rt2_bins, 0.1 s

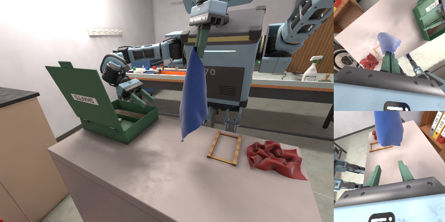R 468 -200 178, 0 86 -51, 100 0 0, 49. L 478 20 372, 12 -12 -99, -72 -70 0, 2. Base. Camera 943 169 420, -78 -45 -44, -48 88 -5

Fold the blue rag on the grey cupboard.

0 128 128 128 128 128 128 142 128 128 128 128 128 128 250 128 128 128
